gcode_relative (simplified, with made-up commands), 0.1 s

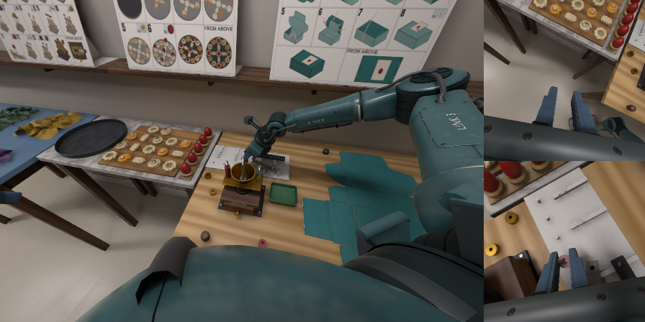R 540 -200 78, 37 34 -87, 67 -74 -1, 16. L 393 326 279, 47 -15 -87, -30 -95 1, 23. Base. Head -20 46. Camera 105 -27 530, 66 -24 -72, -34 -94 0

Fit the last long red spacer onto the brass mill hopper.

T1 G91 G1 X-7.9 Y-4.7 Z15.4 A0.0 B0.0 C0.9 S0.0
